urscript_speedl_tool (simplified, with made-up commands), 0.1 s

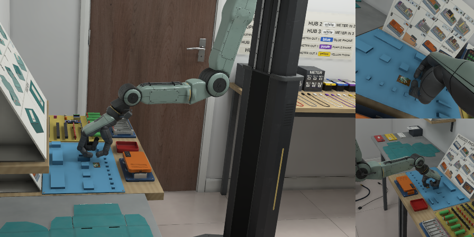R -242 688 1701, 4 99 -11, -99 2 -17, 0, tips 22 42 129, 24 70 130, 8 52 89, -14 49 80. Camera 705, 3 29 96, 100 -9 0

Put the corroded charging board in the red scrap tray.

speedl(in_tool([0.056, 0.002, 0.033, -0.04, 0.02, -0.04]), a=5)
rq_move(254)
set_thumb([0.000, 0.000, 0.000])
set_index([0.000, 0.000, 0.000])
set_middle([0.000, 0.000, 0.000])
set_ring([0.000, 0.000, 0.000])
